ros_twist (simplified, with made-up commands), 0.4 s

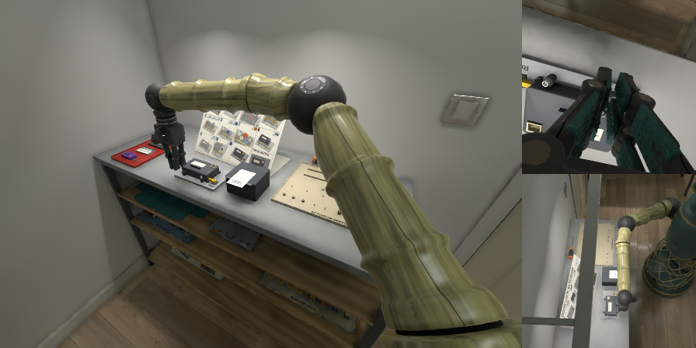R 859 165 87, -1 -1 -100, 63 78 -1, 8. Base. Camera 138 -15 489, 82 -15 -55, -17 -98 0

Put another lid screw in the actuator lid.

twist: {linear: {x: 0.025, y: 0.018, z: -0.044}, angular: {x: 0.00, y: 0.00, z: 0.00}}
gripper: {position: 0.000}
cmd_vel: {linear: {x: 0.000, y: 0.000}, angular: {z: 0.000}}
